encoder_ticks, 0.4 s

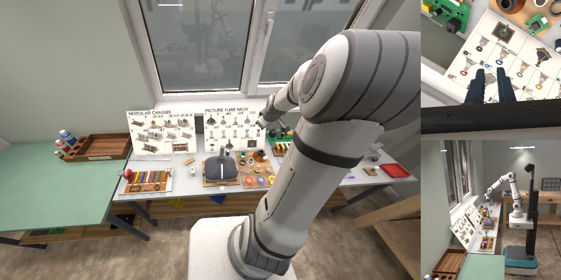R joints 18 9 121 1 19 127, 554 -163 296, 49 -16 -86, -44 80 -40, 17. Torso joints 479. Base. Camera 4 146 771, 69 -4 -72, -5 -100 0
2258,2149,3430,2065,2261,3494,17,479,0,0,2048

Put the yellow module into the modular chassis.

2352,2318,3280,2026,2340,3645,17,479,0,0,2048
